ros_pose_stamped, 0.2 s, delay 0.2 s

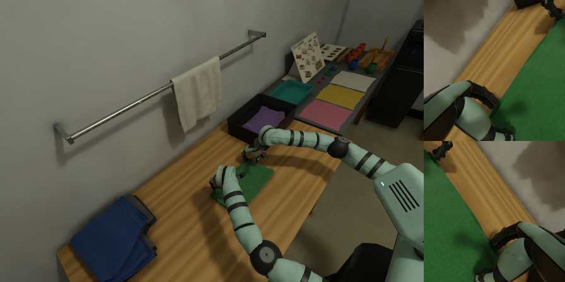R 769 -136 827, -14 -2 -99, 98 16 -14, 49, tips 13 9 105, 19 69 106, 4 71 106. L 777 104 830, -14 3 -99, -97 18 14, 50, tips 13 -8 105, 18 -71 106, 4 -70 106. Base. Camera 388 485 1644, 53 -51 -68, -74 -66 -9
right_pose: {position: {x: 0.7689, y: -0.1365, z: 0.8274}, orientation: {x: -0.645, y: -0.761, z: 0.054, w: 0.046}}
right_gripper: {position: 0.0490}
right_thumb: {thumb_x: 0.0128, thumb_y: 0.0087, thumb_z: 0.1050}
right_index: {index_x: 0.0185, index_y: 0.0693, index_z: 0.1061}
right_middle: {middle_x: 0.0037, middle_y: 0.0714, middle_z: 0.1056}
left_pose: {position: {x: 0.7772, y: 0.1042, z: 0.8298}, orientation: {x: 0.637, y: -0.767, z: -0.057, w: 0.044}}
left_gripper: {position: 0.0497}
left_thumb: {thumb_x: 0.0127, thumb_y: -0.0081, thumb_z: 0.1048}
left_index: {index_x: 0.0179, index_y: -0.0706, index_z: 0.1060}
left_middle: {middle_x: 0.0040, middle_y: -0.0702, middle_z: 0.1057}
base: {forward: 0.0000, left: 0.0000, turn_left: 0.000}

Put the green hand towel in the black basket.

right_pose: {position: {x: 0.7755, y: -0.1371, z: 0.8270}, orientation: {x: -0.646, y: -0.762, z: 0.042, w: 0.036}}
right_gripper: {position: 0.0553}
right_thumb: {thumb_x: 0.0128, thumb_y: 0.0057, thumb_z: 0.1040}
right_index: {index_x: 0.0176, index_y: 0.0732, index_z: 0.1050}
right_middle: {middle_x: 0.0031, middle_y: 0.0733, middle_z: 0.1053}
left_pose: {position: {x: 0.7835, y: 0.1039, z: 0.8291}, orientation: {x: 0.638, y: -0.768, z: -0.044, w: 0.034}}
left_gripper: {position: 0.0549}
left_thumb: {thumb_x: 0.0126, thumb_y: -0.0055, thumb_z: 0.1042}
left_index: {index_x: 0.0176, index_y: -0.0730, index_z: 0.1047}
left_middle: {middle_x: 0.0037, middle_y: -0.0735, middle_z: 0.1053}
